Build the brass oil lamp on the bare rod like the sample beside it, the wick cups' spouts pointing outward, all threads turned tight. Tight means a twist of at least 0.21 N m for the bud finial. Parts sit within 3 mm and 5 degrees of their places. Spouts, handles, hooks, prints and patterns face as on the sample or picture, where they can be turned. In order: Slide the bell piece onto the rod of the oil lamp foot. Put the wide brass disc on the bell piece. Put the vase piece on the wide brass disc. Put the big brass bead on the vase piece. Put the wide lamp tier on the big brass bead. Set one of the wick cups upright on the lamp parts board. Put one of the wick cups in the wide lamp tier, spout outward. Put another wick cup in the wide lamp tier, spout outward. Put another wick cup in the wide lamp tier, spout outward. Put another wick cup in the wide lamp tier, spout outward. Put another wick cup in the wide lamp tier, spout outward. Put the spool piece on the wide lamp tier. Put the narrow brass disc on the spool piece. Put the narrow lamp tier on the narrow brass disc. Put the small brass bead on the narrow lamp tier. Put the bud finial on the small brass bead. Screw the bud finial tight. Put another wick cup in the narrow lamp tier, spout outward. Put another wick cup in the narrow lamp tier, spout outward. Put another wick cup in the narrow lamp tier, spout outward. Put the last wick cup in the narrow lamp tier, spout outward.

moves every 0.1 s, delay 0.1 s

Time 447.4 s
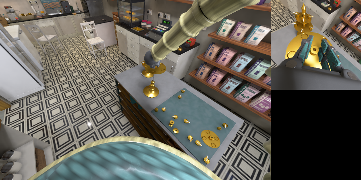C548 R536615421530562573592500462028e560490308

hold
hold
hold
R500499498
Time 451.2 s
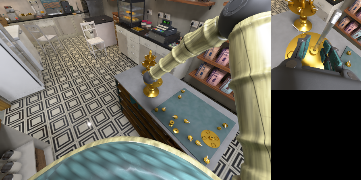C548 R537651421530562573592500462042e567518326

R499500499
R497497494
R495492486
R492485475e497481490
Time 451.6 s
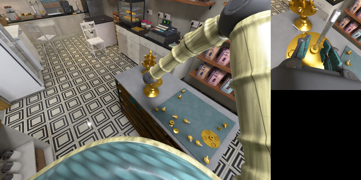C548 R536650417530562573592500462042e567516325

R492481467e497475486
R500483462501501501500e506476485
R511488462501502502504e516481485
R524497468499503503500e526488487
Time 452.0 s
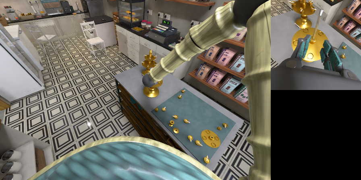C548 R537642401530561573592502460046e570506319

R534505474497503505500e535495488
R541513483493503507500e541499488
R544519489489504509500e542502488
R544522495486505510500e537504489
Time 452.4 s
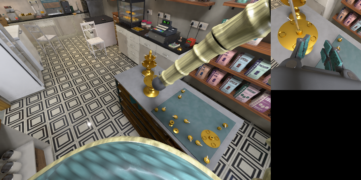C548 R552647394527571566589507456046e586505314

R542523498485504510500e528503491
R539523500485504509500e516502495
R537523501485504509500e503501500
R535522503485504508500e508508502
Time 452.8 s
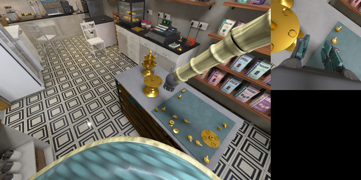C548 R570658394520586546585508449046e594507312

R533520504486504508500e537524497
R534521504485504508500e556537494
R538523503484504508500e558545493
R537524503484504508500e554550492
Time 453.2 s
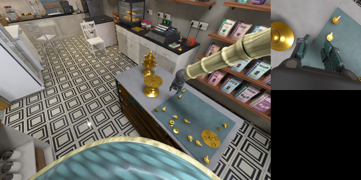C548 R585667396511596525581506442046e613521310

R534525503485504507500
R531526503486504506500
R528527502487503506500
R519524501492502504500
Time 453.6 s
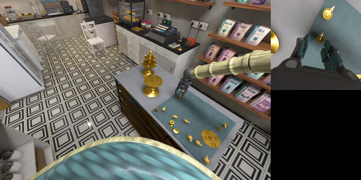C548 R599678397502600502577500436046e629542309

R508518501497501501500
R500509500
hold
R499500500500500500500
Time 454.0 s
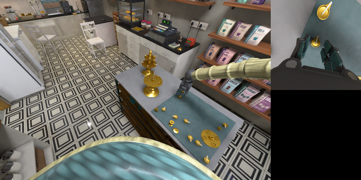C548 R601683397501600500577499436046e630547310

hold
hold
hold
hold
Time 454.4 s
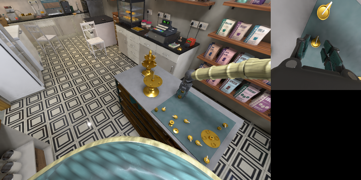C548 R601684397500600499577499436046e630548310

hold
R499499500
hold
hold
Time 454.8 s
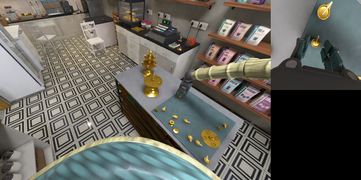C548 R601683397500600499577499436046e630547310

R500504500
R500509500500499500500
R500511499
R500510500
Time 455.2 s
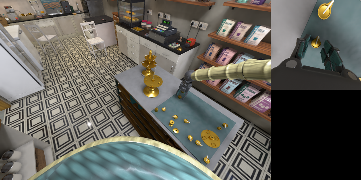C548 R601687397500600499577499436046e629550310

R500509500
R499507500
R499504500
hold
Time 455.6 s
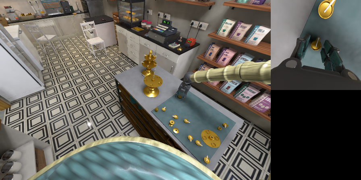C548 R601690397500600499577499436046e629552311

R500500500
R500500500500500500460
R500500500500500500460
R500500500500500500460
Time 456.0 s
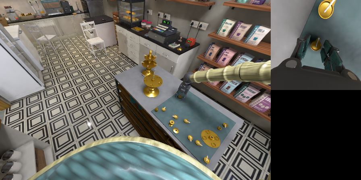C548 R601690397500600499577499436030e629552311

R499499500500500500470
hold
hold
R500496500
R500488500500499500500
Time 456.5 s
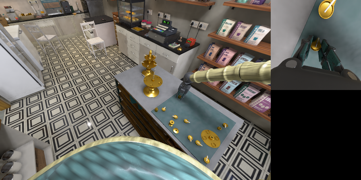C548 R601689397500600499577499437029e629552311

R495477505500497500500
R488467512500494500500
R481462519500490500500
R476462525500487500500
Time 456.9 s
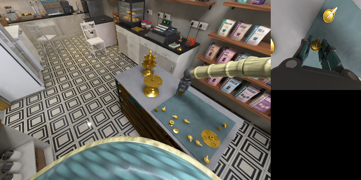C548 R595675403500600500584500446031e628546311

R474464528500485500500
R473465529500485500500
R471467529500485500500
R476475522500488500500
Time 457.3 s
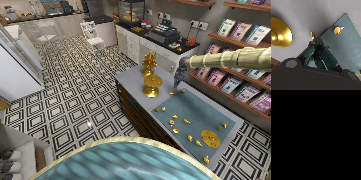C548 R585661414500600499593500463000e620544316

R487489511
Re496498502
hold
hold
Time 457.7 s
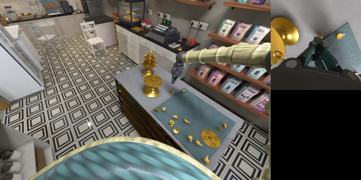C548 R581659417500600499595500468000e617543317

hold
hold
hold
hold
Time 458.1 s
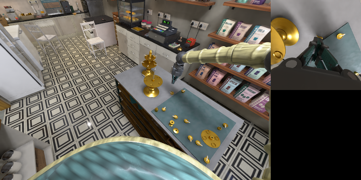C548 R581659417500600499595500468000e617543317

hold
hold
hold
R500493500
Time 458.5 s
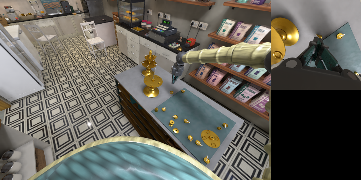C548 R582659417500600499595500468000e618543317

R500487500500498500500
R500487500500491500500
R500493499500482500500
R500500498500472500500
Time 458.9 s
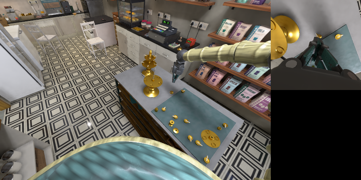C548 R582654417500600499598500481000e619542316

R501507497500464500500
R501512497500459500500
R500514498500457500500
R500517497500456500500
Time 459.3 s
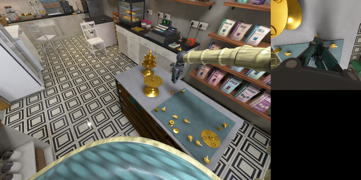C548 R582659416500600499592500539000e623548315

R501518497500456500500
R501518497500456500500e505516500
R501518497500456500500
R500520497500456500500
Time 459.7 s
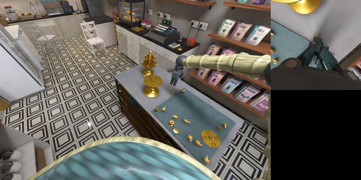C548 R582668414500600499541501591000e626556315

R500521497500457500540
R501522497500463500540
R501521498500470500540
R500518499500482500534
